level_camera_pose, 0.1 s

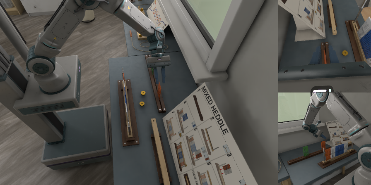R 99 637 562, 10 67 -74, -99 0 -14, 22. Camera 790, -1 79 61, 100 1 0
R525659390510567426401500486022

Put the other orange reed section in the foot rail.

R526659391511567427401501486022
